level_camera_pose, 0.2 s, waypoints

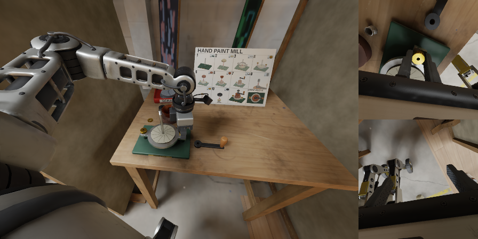R 441 256 -36, 0 100 0, 91 0 -42, 110. L 13 348 306, 0 100 -1, 9 -1 -100, 23. Base. Head 25 42. Camera 412, 0 67 74, 100 0 0
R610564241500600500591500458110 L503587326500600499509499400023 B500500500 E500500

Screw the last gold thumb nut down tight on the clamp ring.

L503587326500600499458499409011
